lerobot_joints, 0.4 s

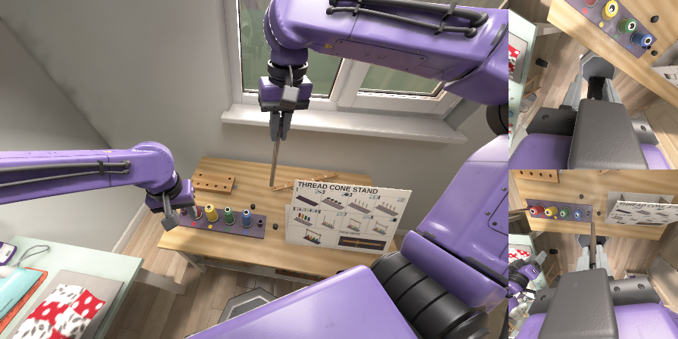R joints 155 41 54 102 -5 -116 98, 423 -183 530, 0 0 -100, -20 -98 0, 13. L joints 150 22 42 121 -25 -67 74, 389 93 342, 0 0 -100, -9 -100 0, 40. Torso joints 829. Base. Camera 124 -23 782, 62 -21 -76, -31 -95 0
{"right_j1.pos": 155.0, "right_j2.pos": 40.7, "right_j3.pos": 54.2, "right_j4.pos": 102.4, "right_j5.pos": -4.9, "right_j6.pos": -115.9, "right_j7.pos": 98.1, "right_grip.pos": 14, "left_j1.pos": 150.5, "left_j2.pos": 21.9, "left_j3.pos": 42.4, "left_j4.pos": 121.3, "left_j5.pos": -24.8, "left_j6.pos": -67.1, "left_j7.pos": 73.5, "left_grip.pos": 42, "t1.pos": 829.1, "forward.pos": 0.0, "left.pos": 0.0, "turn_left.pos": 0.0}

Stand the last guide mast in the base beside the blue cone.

{"right_j1.pos": 147.1, "right_j2.pos": 42.8, "right_j3.pos": 54.7, "right_j4.pos": 111.7, "right_j5.pos": -18.8, "right_j6.pos": -102.5, "right_j7.pos": 98.1, "right_grip.pos": 0, "left_j1.pos": 150.4, "left_j2.pos": 21.8, "left_j3.pos": 42.4, "left_j4.pos": 121.3, "left_j5.pos": -24.9, "left_j6.pos": -67.0, "left_j7.pos": 73.6, "left_grip.pos": 42, "t1.pos": 829.4, "forward.pos": 0.0, "left.pos": 0.0, "turn_left.pos": 0.0}
